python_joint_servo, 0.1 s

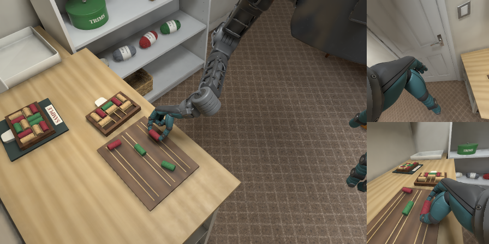R joints -16 25 -7 118 -30 -88 132, 437 -422 54, 62 -16 -77, -24 -97 0, 27, tips 15 16 124, 15 73 126, 6 43 70, -10 40 62. L joints 99 33 -71 114 67 -103 88, 493 54 454, 5 -11 -99, -98 -19 -3, 96, tips 15 12 123, 21 -106 124, 4 -106 125, -13 -107 122. Torso joints 506. Base. Camera 808 -76 817, -49 -30 -82, -52 85 -1
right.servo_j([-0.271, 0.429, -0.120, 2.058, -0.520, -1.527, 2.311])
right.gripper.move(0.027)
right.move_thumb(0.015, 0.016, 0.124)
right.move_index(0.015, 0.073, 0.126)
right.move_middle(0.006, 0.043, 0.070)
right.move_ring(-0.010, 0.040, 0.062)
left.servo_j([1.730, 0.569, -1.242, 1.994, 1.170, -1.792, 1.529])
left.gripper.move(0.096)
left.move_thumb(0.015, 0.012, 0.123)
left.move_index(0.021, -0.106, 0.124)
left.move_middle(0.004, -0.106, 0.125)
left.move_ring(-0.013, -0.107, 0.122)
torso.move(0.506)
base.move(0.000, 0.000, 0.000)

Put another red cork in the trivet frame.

right.servo_j([-0.322, 0.506, -0.021, 2.165, -0.347, -1.502, 2.187])
right.gripper.move(0.012)
right.move_thumb(0.016, 0.027, 0.123)
right.move_index(0.016, 0.063, 0.124)
right.move_middle(0.006, 0.043, 0.068)
right.move_ring(-0.010, 0.040, 0.060)
